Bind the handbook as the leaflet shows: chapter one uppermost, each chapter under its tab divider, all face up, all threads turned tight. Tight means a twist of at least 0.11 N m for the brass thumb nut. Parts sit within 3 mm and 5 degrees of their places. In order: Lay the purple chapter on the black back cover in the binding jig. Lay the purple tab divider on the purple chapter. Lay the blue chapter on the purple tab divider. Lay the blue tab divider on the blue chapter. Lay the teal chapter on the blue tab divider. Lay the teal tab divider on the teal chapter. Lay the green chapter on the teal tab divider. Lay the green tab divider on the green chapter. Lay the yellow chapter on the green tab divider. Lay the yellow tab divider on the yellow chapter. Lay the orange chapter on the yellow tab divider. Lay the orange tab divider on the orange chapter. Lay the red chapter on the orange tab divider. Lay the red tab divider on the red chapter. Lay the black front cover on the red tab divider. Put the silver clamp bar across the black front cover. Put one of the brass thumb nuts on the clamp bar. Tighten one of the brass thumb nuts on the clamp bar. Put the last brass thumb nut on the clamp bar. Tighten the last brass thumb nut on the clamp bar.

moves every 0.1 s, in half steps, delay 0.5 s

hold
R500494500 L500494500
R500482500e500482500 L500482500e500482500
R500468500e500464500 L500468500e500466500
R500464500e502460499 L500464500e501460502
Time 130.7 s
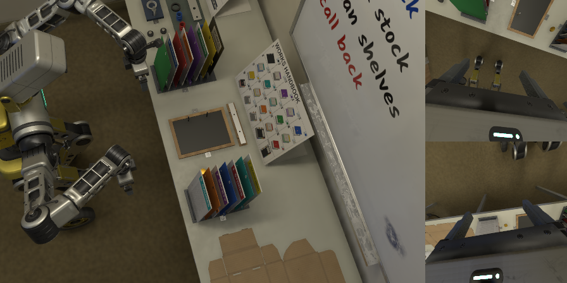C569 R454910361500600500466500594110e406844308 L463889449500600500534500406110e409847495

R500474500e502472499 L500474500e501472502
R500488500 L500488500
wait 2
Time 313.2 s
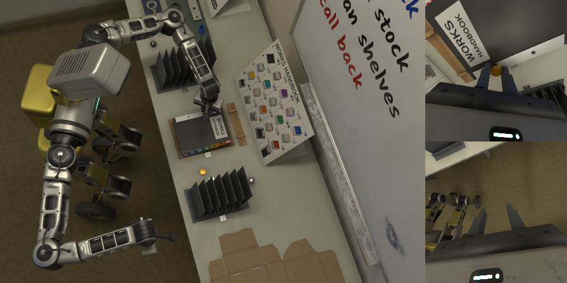C569 R476922307500600500519500402044e406878292 L527966449500600500417500556024e489894508

L500498500500614500500
L500498500500606500500
L500498500500566500500
L500498500500524500500
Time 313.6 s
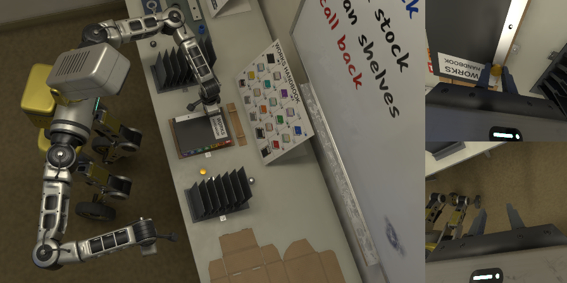C569 R476922307500600500519500402044e406878292 L527966449500600500486500599024e490892508

hold
L500498500500500500500
L500498500500492500510
L500498500500454500500
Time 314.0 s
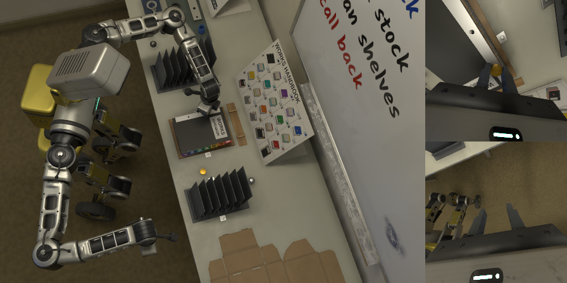C569 R476922307500600500519500402044e406878292 L527966449500600500560500580024e490891508

L500500500500412500500
L500502500500390500500e498504501
L498502501500386500500
L500500500500386500500
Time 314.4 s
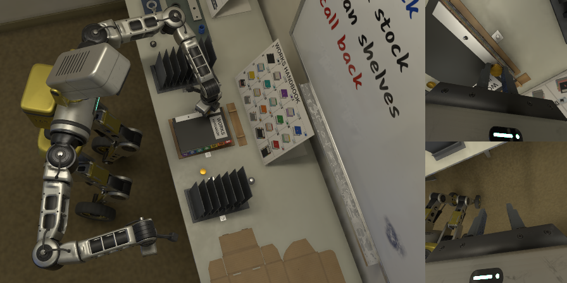C569 R476922307500600500519500402044e406878292 L527966449500600500563500578024e490891508

L500500500500386500500e498504501
L500500500500386500500
L500500500500388500500
L500500500500388500500
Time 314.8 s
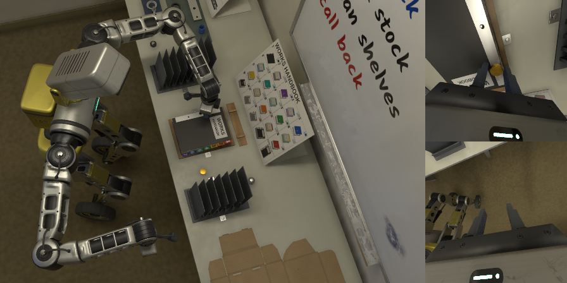C569 R476922307500600500519500402044e406878292 L527966448501600500504500600034e490892508

L500500500500386500500e498504501
L500500500498386501500
L500500500498386501500
L500500500500386500500
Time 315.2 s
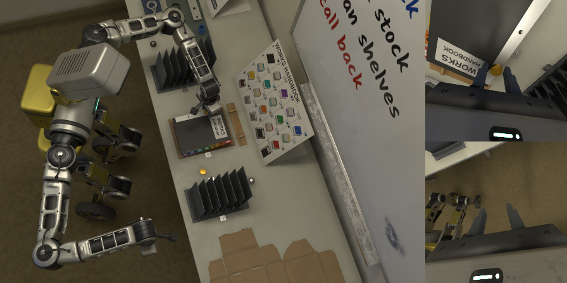C569 R476922307500600500519500402044e406878292 L527966448501600500429500570034e489894508

L500500500500386500500e497506502
L499500498500386500500
L500500500500386500500
L500500500500388500500
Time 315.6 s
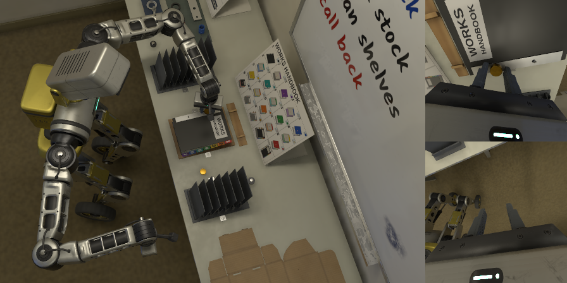C569 R476922307500600500519500402044e406878292 L527966448500600500400500494034e489895508

L500500500500388500500e499506498
L500500500498386501500
L500500500497386500500
L498502501500386500500
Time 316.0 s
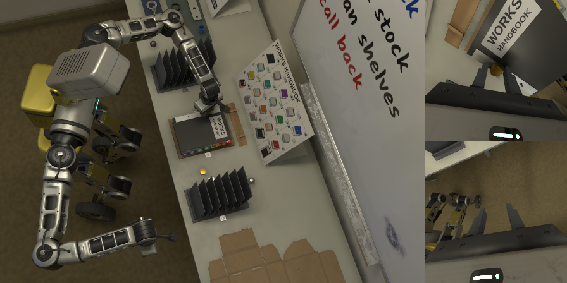C569 R476922307500600500519500402044e406878292 L526966448500600500438500422034e488898508

L500500500500386500500e497508500
L502500499500386500500
L500500500500386500500
L498500501500386500500
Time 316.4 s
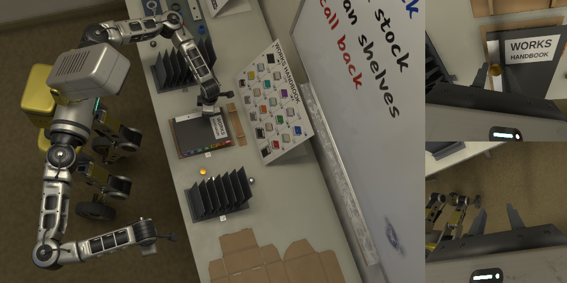C569 R476922307500600500519500402044e406878292 L527966448500600500516500401034e487900508

L500500500500402500466e497508500
L500500500500480500500
L500500500500564500500
L500500500500606500500
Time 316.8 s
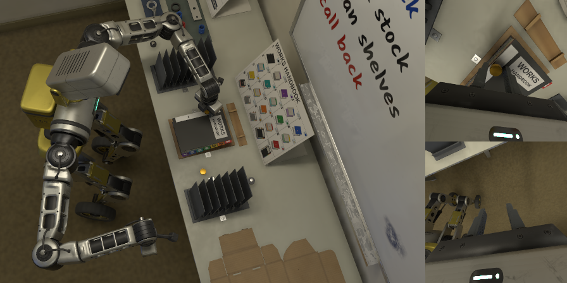C569 R476922307500600500519500402044e406878292 L527966448500600500584500446034e487902508

L500500500500614500500e506484501
L500500500500614500500
L500500500500614500500
L500500500500614500500
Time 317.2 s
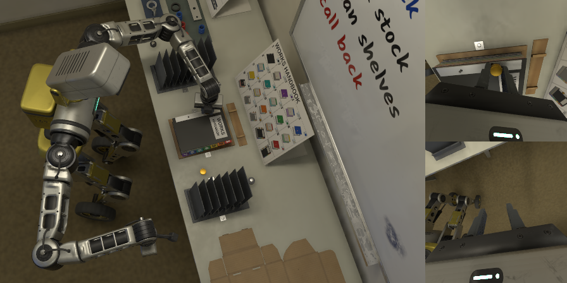C569 R476922307500600500519500402044e406878292 L526966448500600500598500481024e486903508

L502500499500614500500e504486499
L502500499500614500500
L502500499502614499500
L502500499500614500500
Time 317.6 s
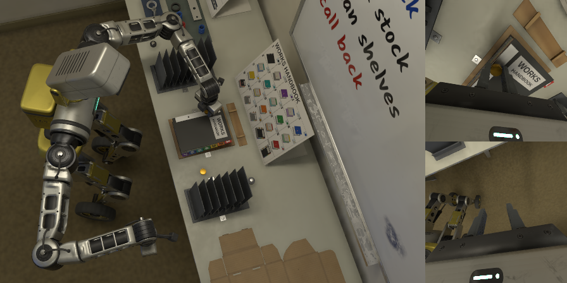C569 R476922307500600500519500402044e406878292 L526966449500600500553500415024e487900508

L502500499500614500500e504486499
L502500499499614498500
L502500499499614498500
L500500500502614499500
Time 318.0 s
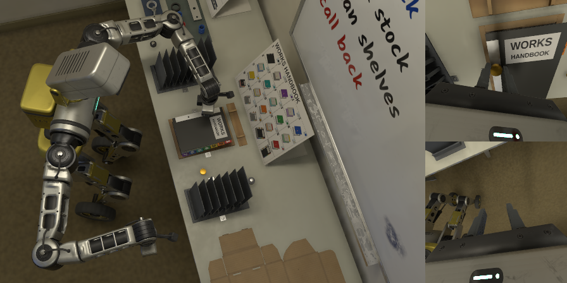C569 R476922307500600500519500402044e406877292 L526966449500600500472500404024e488898508

L500500500502612499500
L500500500500612500500e504486499
L499500498500614500500
L499500498500614500500
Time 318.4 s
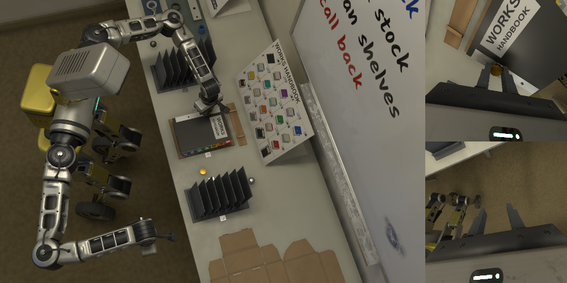C569 R476922307500600500519500402044e406877292 L527966449500600500410500457024e488896508

L499500498500614500500
L499498498500614500500
L500498500500614500500e503488500
L500498500500614500500
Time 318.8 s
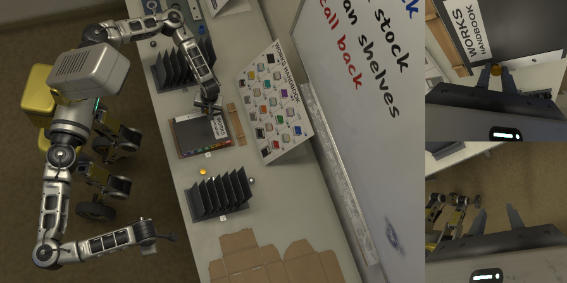C569 R475922307500600500519500402044e406878292 L527966449500600500407500537024e489894508

L500498500500614500500
L500498500500614500500
L500498500500606500500e502492499
L500498500500568500500
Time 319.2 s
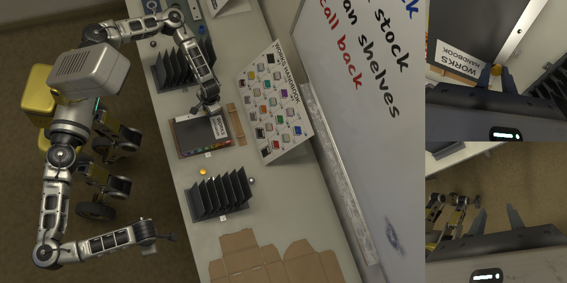C569 R476922307500600500519500402044e406878292 L527966449500600500466500594024e490892508

hold
hold
hold
hold
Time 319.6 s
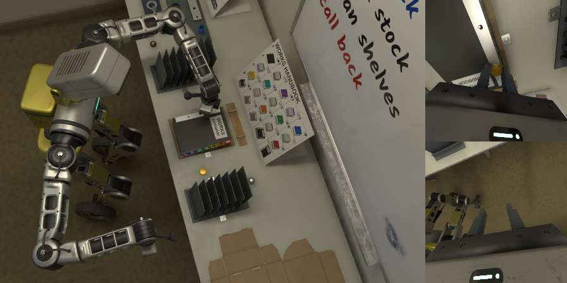C569 R476922307500600500519500402044e406878292 L527966448500600500546500589024e490891507

hold
hold
L500496500
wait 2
L500496500500454500510
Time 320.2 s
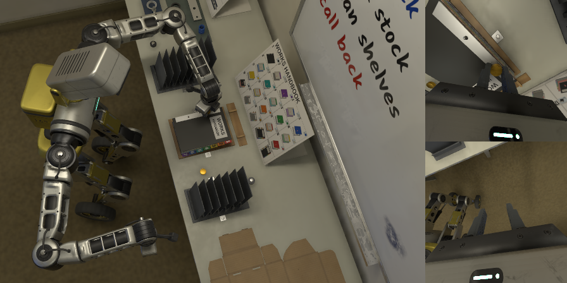C569 R476922307500600500519500402044e406878292 L527966448500600500563500578024e490891507

L500496500500408500500
L498498501500388500500e498500504
L498502501500386500500
L500502500500386500500
L500502500500386500500
L500500500500386500500
L500500500500386500500e500500500
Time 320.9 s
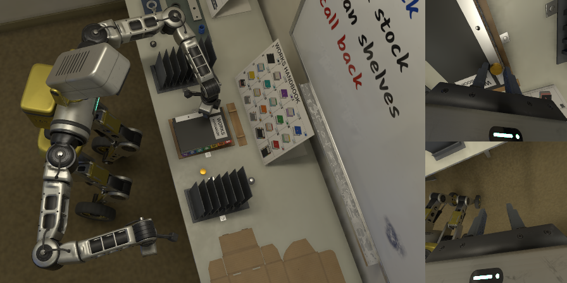C569 R476922307500600500519500402044e406878292 L527965449500600500515500599034e490891508

L500500500500388500500
L500500500500388500500
L500500500498386501500
L500500500498386501500
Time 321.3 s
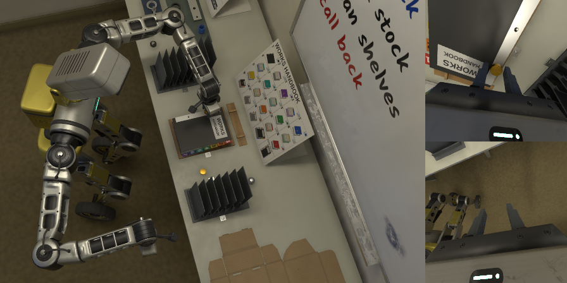C569 R476922307500600500519500402044e406878292 L527965449501600500436500577034e489893508

L500500500500386500500e497506502
L498502501500386500500
L499500498500386500500
L500500500500386500500
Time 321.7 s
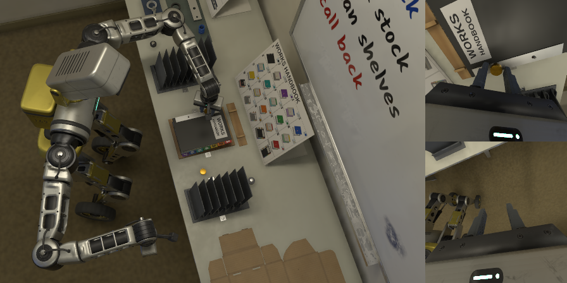C569 R476922307500600500519500402044e406878292 L527966449500600500400500505034e489895508

L500500500500386500500e499506498
L500500500500388500500
L502500499500388500500
L500500500498386501500
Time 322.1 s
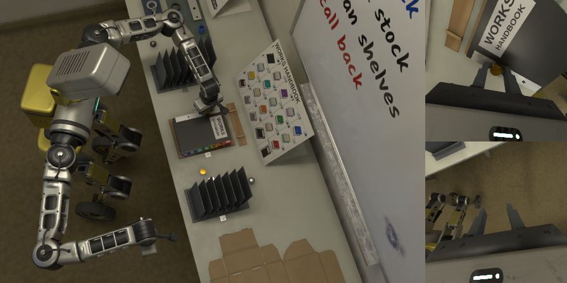C569 R476922307500600500519500402044e406878292 L526966449501600500430500429034e488897508

L500500500498386501500e497508502
L500500500500386500500
L500500500500386500500
L500500500500386500500
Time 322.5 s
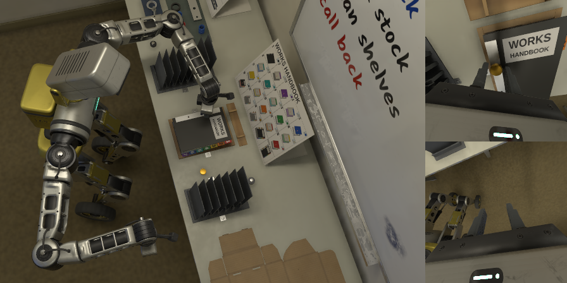C569 R476922307500600500519500402044e406878292 L527966448500600500505500400034e488899508

L500500500500386500500e496508501
L500500500500402500466
L500500500499480498500
L500500500500564500500
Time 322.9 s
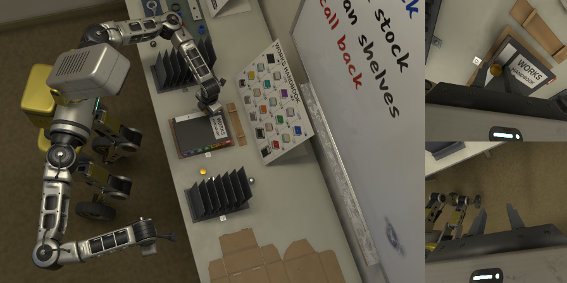C569 R476922307500600500519500402044e406878292 L527966448500600500578500438034e487901508

L500500500502606499500
L500500500502614499500e506484501
L500500500500614500500
L500500500500614500500
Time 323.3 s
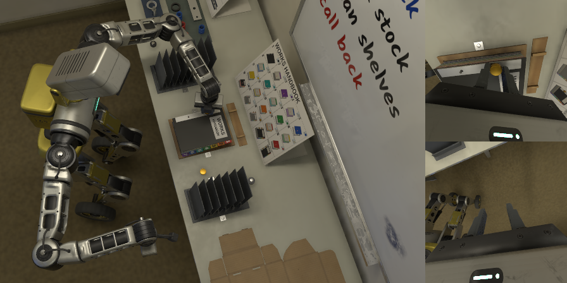C569 R476922307500600500519500402044e406878292 L527965449500600500599500489024e486903508

L500500500500614500500
L500500500500614500500e504484502
L500500500500614500500
L500500500502614499500
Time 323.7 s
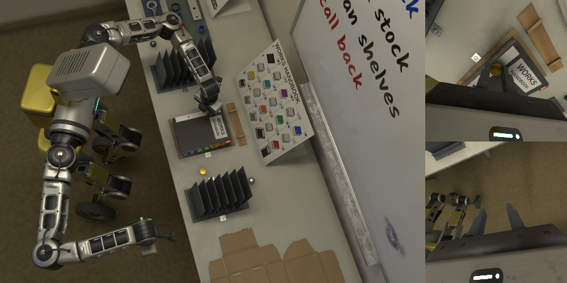C569 R476922307500600500519500402044e406878292 L527965449500600500561500421024e487900508

L500500500502612499500
L500500500500612500500
L500500500502614499500e504486499
L500500500502614499500
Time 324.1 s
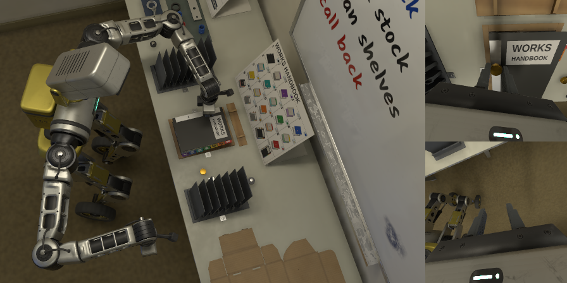C569 R476922307500600500519500402044e406878292 L527965449500600500482500402024e488898508

L500500500502614499500
L500500500502614499500
L500500500502614499500e505488496
L500500500500614500500
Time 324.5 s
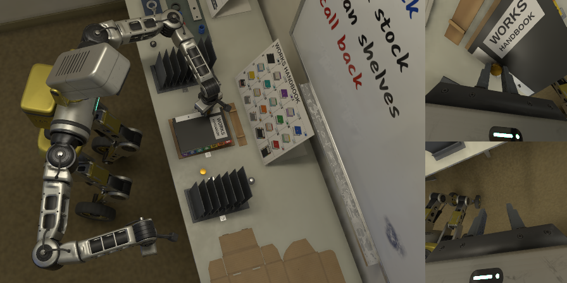C569 R476922307500600500519500402044e406878292 L527966449501600500415500447024e488896508

L500500500500614500500
L500500500502614499500
L500500500502614499500e501490502
L500500500500614500500
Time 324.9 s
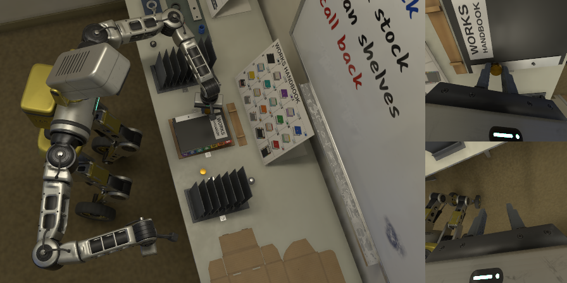C569 R476922307500600500519500402044e406878292 L527966449500600500404500528024e489894508

L500500500500614500500
L500500500500614500500
L500500500500614500500e503488498
L500500500500606500500
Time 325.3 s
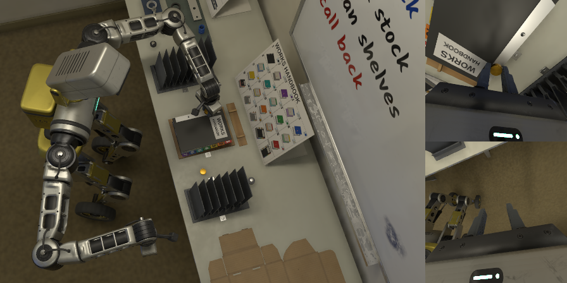C569 R476922307500600500519500402044e406878292 L527966449501600500456500590024e490893508

L500500500500566500500
L500500500500524500500
hold
hold
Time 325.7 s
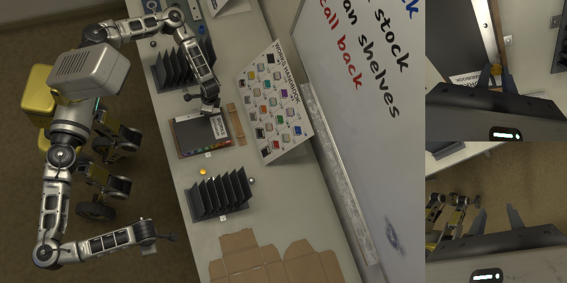C569 R476922307500600500519500402044e406878292 L527966449500600500538500593024e490891508

hold
hold
hold
hold
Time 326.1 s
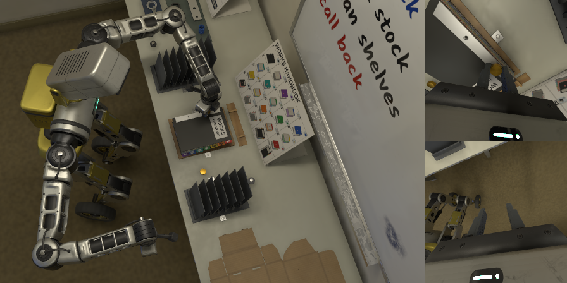C569 R476922307500600500519500402044e406878292 L527966449500600500563500578024e490890508

hold
L500502500500454500510
L500502500500408500500
L500500500500388500500e500502500
L500500500500386500500
L500500500500386500500
L500500500500386500500
L500500500500386500500
L500500500500388500500e498504501
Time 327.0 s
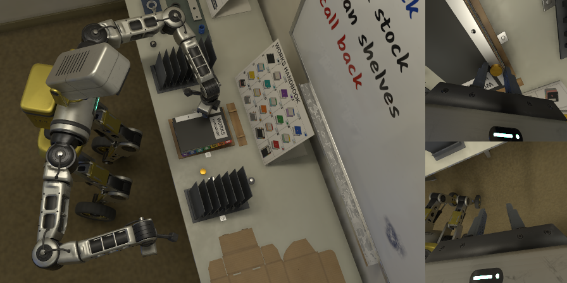C569 R476922307500600500519500402044e406878292 L527966448500600500525500597034e490891508

L498500501500388500500
L500500500500386500500
L500500500498386501500
L500500500498386501500e498504501
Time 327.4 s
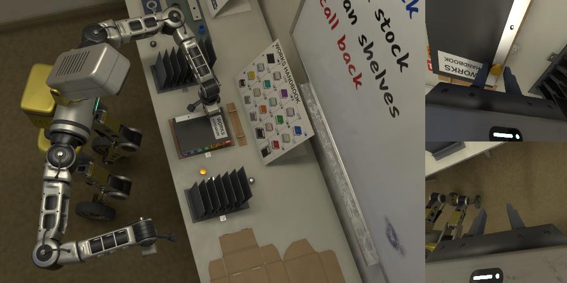C569 R476922307500600500519500402044e406878292 L527966448501600500445500583034e489893508

L500500500500386500500
L500500500500386500500
L499502498500386500500
L500500500500386500500e497506502
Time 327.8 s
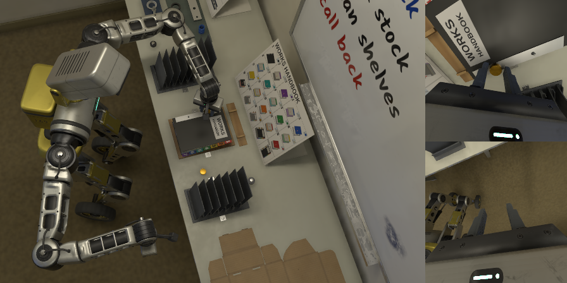C569 R476922307500600500519500402044e406878292 L527966449501600500401501515034e489895508

L500500500500388500500
L500498500500388500500
L500500500498386501500
L500500500497386500500e499508498
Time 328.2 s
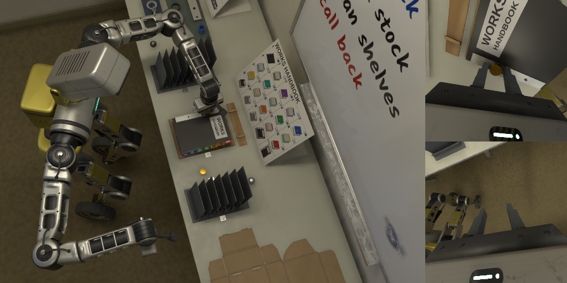C569 R476922307500600500519500402044e406878292 L526966449500600500423500436034e488897508

L500502500500386500500
L500500500500386500500
L500500500500386500500
L500500500500402500466e499506498
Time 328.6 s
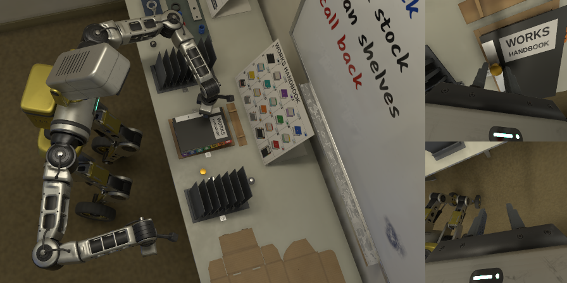C569 R476922307500600500519500402044e406878292 L526966448500600500495500400034e488899508

L500500500500480500500
L500500500500564500500
L500500500500606500500
L500500500500612500500
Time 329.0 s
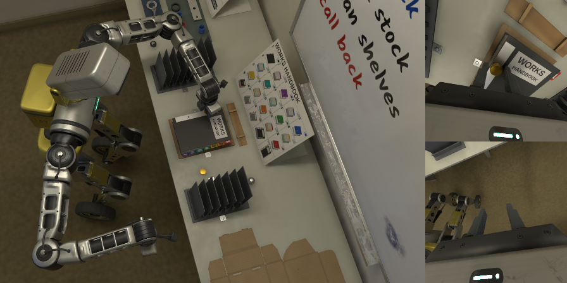C569 R476922307500600500519500402044e406878292 L526966448500600500571500430034e487901508

L500500500500614500500e504484502
L500500500500614500500
L500500500500614500500
L502500499500614500500
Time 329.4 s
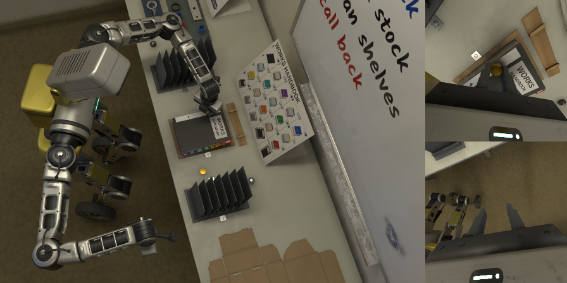C569 R476922307500600500519500402044e406878292 L526966448500600500569500428024e487901508

L502500499500614500500
L502498499500614500500e504486499
L502498499500614500500
L502498499500614500500
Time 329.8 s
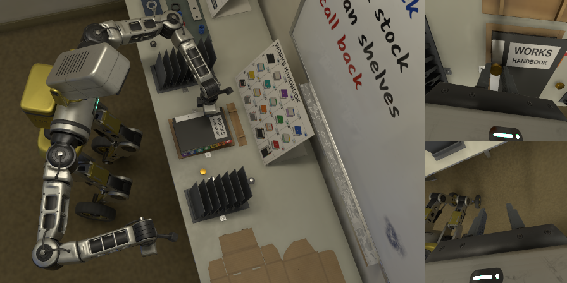C569 R476922307500600500519500402044e406878292 L526966449500600500493500400024e488898508

L499498498499614498500
L499498498499614498500e504486499
L499498498502614499500
L499498498502614499500
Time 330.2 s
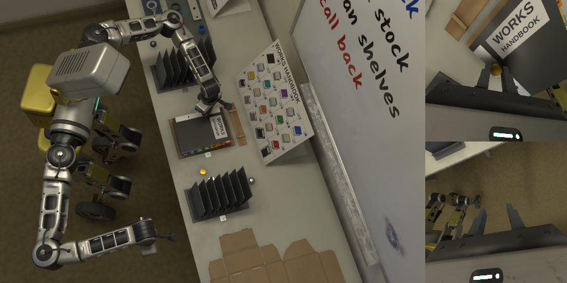C569 R476922307500600500519500402044e406878292 L526966449500600500421500439024e489896508

L499498498500614500500
L499498498500614500500
L499498498500614500500e501490502
L499498498500614500500
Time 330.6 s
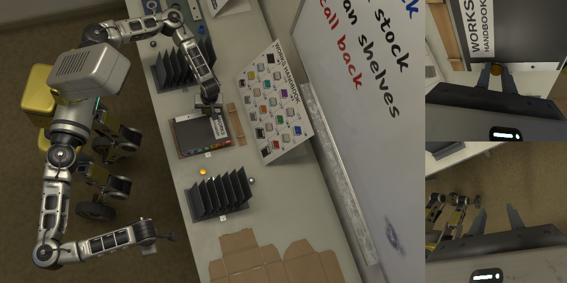C569 R476922307500600500519500402044e406878292 L527966449500600500402500518024e489894508

L499498498500614500500
L500498500500614500500e501488502
L500498500500614500500
L500498500500606500500
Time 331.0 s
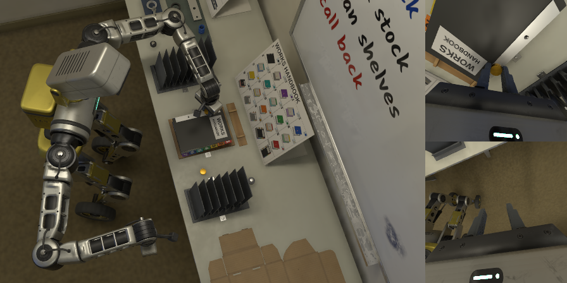C569 R476922307500600500519500402044e406878292 L527966449500600500447500585024e490893508

L498498501500566500500
L498498501500524500500
hold
L500498500500500500500
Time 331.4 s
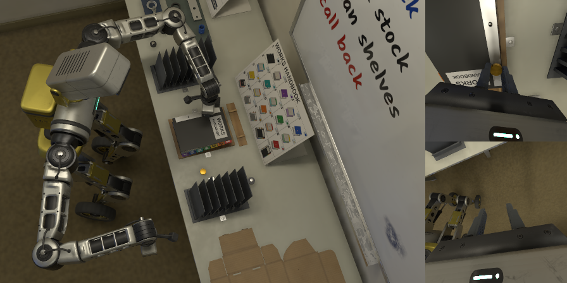C569 R476922307500600500519500402044e406878292 L527966448500600500528500596024e490891507

hold
L500498500500492500510
L498498501500454500500
L498498501500412500500e500500500
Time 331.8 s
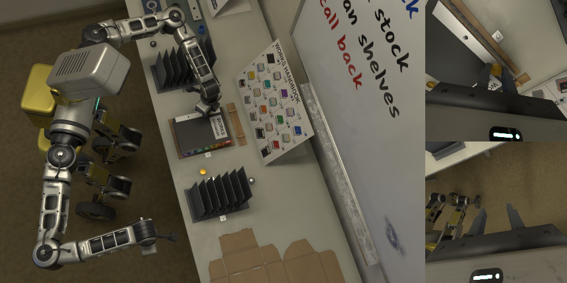C569 R476922307500600500519500402044e406878292 L527966448500600500563500577024e490891508

L500500500500390500500
L502500499500386500500
L500502500500386500500
L498502501500386500500e500502500
L500500500500386500500
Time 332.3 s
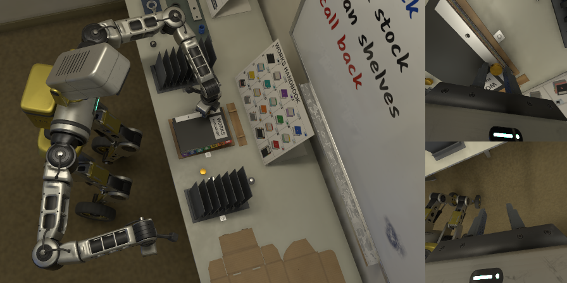C569 R476922307500600500519500402044e406878292 L526966448500600500544500590034e490891508

L500500500500386500500
L500500500498386501500
L500500500500388500500
L500500500500388500500e498504501
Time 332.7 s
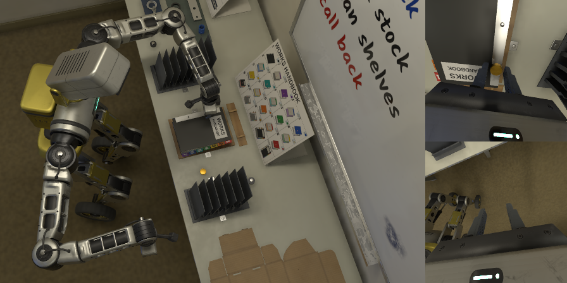C569 R476922307500600500519500402044e406878292 L527966448501600500463500593034e490892508

L500500500500386500500
L501500502500386500500
L500500500500386500500
L499500498500386500500e497506502
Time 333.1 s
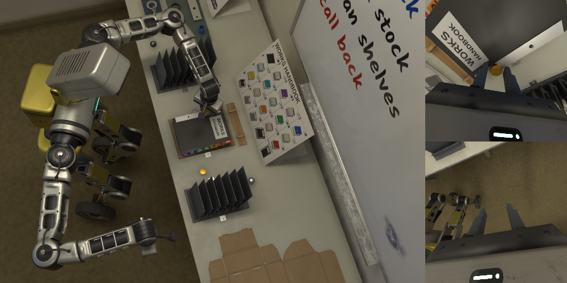C569 R476922307500600500519500402044e406878292 L527966448500600500406500535034e489895508

L499500498497386500500
L500500500498386501500
L501500502500386500500
L500500500500388500500e499506498
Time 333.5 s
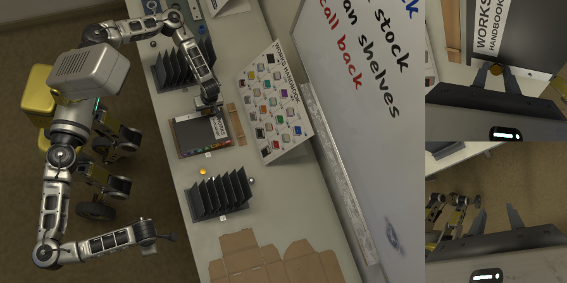C569 R476922307500600500519500402044e406878292 L527966449500600500411501454034e488896508

L499500498500388500500
L500500500500386500500
L500502500500386500500
L500500500500386500500e495508504
